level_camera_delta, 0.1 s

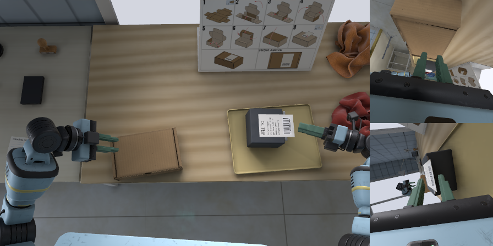R 377 930 242, -89 30 36, 32 95 0, 30. L -217 879 177, 66 75 3, -6 2 100, 20. Base. Camera 1023, 0 96 27, 100 0 0

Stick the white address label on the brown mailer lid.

R479508507500500500500 L500500500 B500500500
